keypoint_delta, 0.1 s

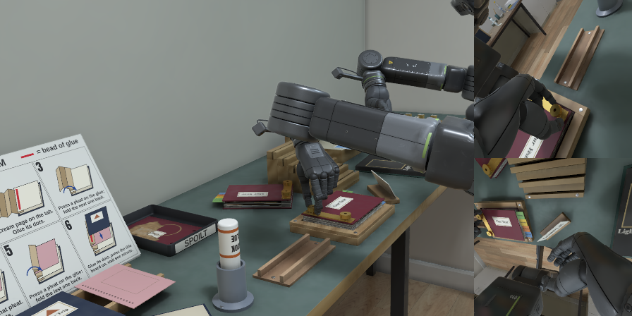R 364 314 1407, 15 12 -98, -14 99 10, 26, tips 16 26 125, 21 67 126, 4 67 125, -12 68 121, -27 69 110. L 142 437 1160, 0 100 0, -32 0 95, 16, tips 14 -26 124, 15 -69 125, 7 -45 64, -10 -43 56, -22 -42 51. Base. Camera 495, -2 26 96, 100 6 0

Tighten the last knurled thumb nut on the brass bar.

R500500500i500500500m500500500r500500500l500500500 L499500500484500494518500504t501503500i500498500m500500506r500501504l500501504 B500500500
